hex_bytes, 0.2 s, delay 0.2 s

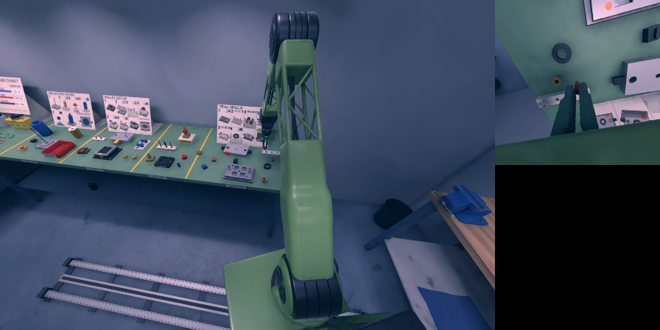R 117 726 859, 0 100 1, -99 0 16, 9. Base. Camera 858, 0 72 69, 100 0 0

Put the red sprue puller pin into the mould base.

9EA9F27FE800800800FFD800800800
